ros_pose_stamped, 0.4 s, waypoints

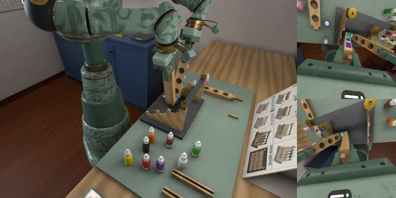R 478 -77 1030, 1 30 -95, 1 -95 -30, 21. L 479 85 1031, 0 -30 -95, -1 -95 30, 21. Base. Camera 692 -576 1347, -40 67 -63, 85 52 2
right_pose: {position: {x: 0.4784, y: -0.0766, z: 1.0300}, orientation: {x: -0.988, y: -0.003, z: -0.003, w: 0.152}}
right_gripper: {position: 0.0215}
left_pose: {position: {x: 0.4788, y: 0.0847, z: 1.0313}, orientation: {x: 0.988, y: -0.002, z: 0.001, w: 0.153}}
left_gripper: {position: 0.0215}
base: {forward: 0.0000, left: 0.0000, turn_left: 0.000}

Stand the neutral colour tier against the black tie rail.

right_pose: {position: {x: 0.4781, y: -0.0794, z: 1.0306}, orientation: {x: -0.988, y: -0.003, z: -0.005, w: 0.153}}
right_gripper: {position: 0.0000}
left_pose: {position: {x: 0.4790, y: 0.0880, z: 1.0312}, orientation: {x: 0.988, y: -0.002, z: 0.001, w: 0.154}}
left_gripper: {position: 0.0005}
base: {forward: 0.0002, left: 0.0000, turn_left: 0.000}
